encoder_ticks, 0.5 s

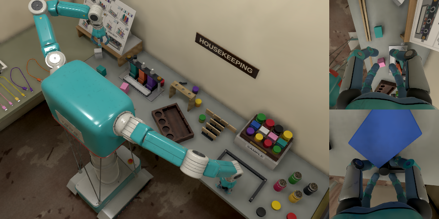R joints 24 104 -72 80 121 -46 100, 244 -713 18, 0 0 -100, -61 -79 0, 35, tips 0 -24 123, 24 0 123, 0 24 123, -24 0 123. L joints 100 88 -84 123 -70 86 97, 367 320 271, 1 -1 -100, 74 67 0, 35, tips 0 24 123, 24 0 123, 0 -24 123, -24 0 123. Torso joints 429. Base. Camera -421 -791 1545, 44 34 -83, 65 -76 4
2317,3229,1228,2956,3425,1524,3184,35,0,-24,123,24,0,123,0,24,123,-24,0,123,3188,3050,1093,3452,1254,3023,3152,35,0,24,123,24,0,123,0,-24,123,-24,0,123,429,0,0,2048

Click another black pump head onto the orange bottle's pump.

2317,3227,1228,2955,3424,1524,3184,20,0,-16,123,17,0,123,0,15,123,-15,0,123,3188,3050,1093,3452,1254,3023,3152,35,0,24,123,25,0,123,0,-25,123,-25,0,123,429,0,0,2048
